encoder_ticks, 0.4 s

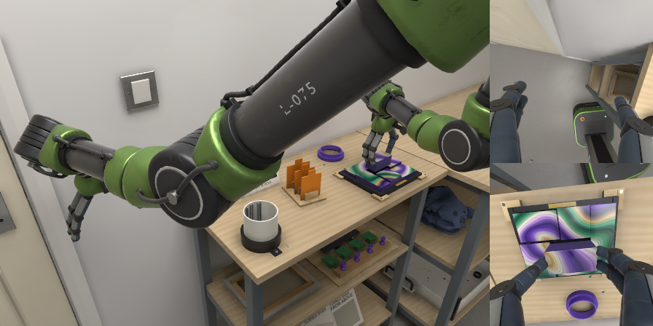R joints 35 2 94 -38 -83 -109, 385 -515 78, 0 1 -100, 28 96 0, 68, tips 0 -42 145, 12 42 147, -12 42 147. L joints 8 38 52 41 -95 70, 703 226 150, 16 -4 -99, -19 -98 1, 126, tips 0 75 145, 12 -74 147, -12 -74 147. Torso joints 777. Base. Camera 61 506 633, 57 -66 -50, -77 -64 -3
2447,2070,3117,1620,1107,812,68,0,-42,145,12,42,147,-12,42,147,2139,2480,2642,2517,964,2842,126,0,75,145,12,-74,147,-12,-74,147,777,0,0,2048

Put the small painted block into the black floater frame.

2448,2067,3098,1618,1125,826,52,0,-17,140,12,21,144,-12,20,143,2139,2480,2642,2517,964,2842,126,0,75,145,12,-74,147,-12,-74,147,777,0,0,2048
